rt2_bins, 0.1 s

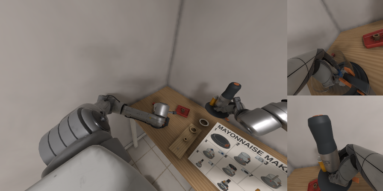R 701 52 296, 27 67 -69, 93 -36 2, 37, tips 14 23 134, 26 75 136, 7 77 135, -11 47 60. L 552 359 79, 5 5 -100, -65 -76 -7, 16, tips 16 -33 134, 27 -66 135, 7 -65 135, -11 -46 60. Base. Camera 115 64 724, 51 56 -65, 73 -68 0

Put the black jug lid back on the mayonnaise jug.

0 128 128 128 128 128 128 200 128 128 128 128 128 128 128 128 128 128 128 128 128 128 128 128 128 128 252 129 136 130 129 124 130 128 125 129 128 128 128 128 128 128
